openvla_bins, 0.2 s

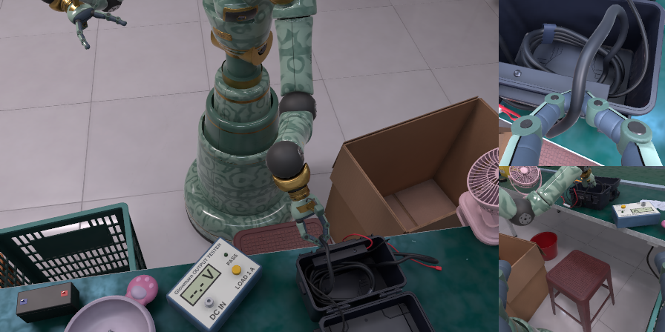R -307 -281 938, 75 64 -18, -64 63 -44, 83, tips 0 -50 96, 0 49 97. L 131 141 819, 40 89 22, -88 44 -19, 0, tips 0 1 97, 0 -4 98. Camera 850, 1 -60 -80

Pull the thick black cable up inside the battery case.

128 128 128 128 128 128 255 128 128 128 128 128 128 132 142 127 130 128 127 0 128 128 128 128 128 128
